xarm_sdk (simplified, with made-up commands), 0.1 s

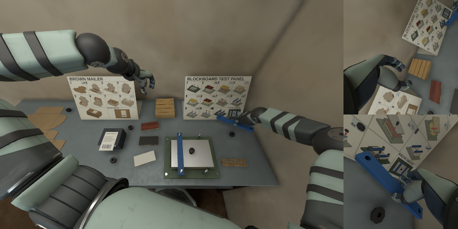R 638 -252 71, 0 1 -100, 98 -21 0, 25, tips 12 21 104, 20 59 105, 5 58 105, -8 36 47. L 483 243 349, 1 0 -100, -99 17 -1, 36, tips 12 -15 104, 20 -63 105, 6 -63 105, -8 -34 55. Base. Head 17 53. Camera 126 22 695, 58 18 -80, 29 -96 0
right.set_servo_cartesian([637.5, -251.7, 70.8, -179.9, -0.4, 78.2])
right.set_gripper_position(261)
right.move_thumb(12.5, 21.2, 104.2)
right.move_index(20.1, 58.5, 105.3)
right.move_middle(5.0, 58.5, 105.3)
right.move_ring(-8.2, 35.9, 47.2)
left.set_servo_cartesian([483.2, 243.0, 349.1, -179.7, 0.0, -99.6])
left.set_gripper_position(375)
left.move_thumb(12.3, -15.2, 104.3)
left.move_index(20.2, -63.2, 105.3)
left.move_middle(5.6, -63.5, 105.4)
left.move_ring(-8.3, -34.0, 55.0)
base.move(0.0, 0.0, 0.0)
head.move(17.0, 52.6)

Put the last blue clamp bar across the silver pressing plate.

right.set_servo_cartesian([623.3, -253.0, 90.0, -179.4, -0.1, 63.2])
right.set_gripper_position(108)
right.move_thumb(14.4, 42.1, 97.6)
right.move_index(19.0, 49.0, 102.3)
right.move_middle(5.2, 47.9, 101.5)
right.move_ring(-8.1, 35.1, 47.9)
left.set_servo_cartesian([483.3, 243.4, 348.9, -179.7, 0.0, -99.6])
left.set_gripper_position(373)
left.move_thumb(12.2, -15.4, 104.2)
left.move_middle(5.5, -63.7, 105.3)
left.move_ring(-8.3, -34.1, 54.6)
base.move(0.0, 0.1, 0.0)
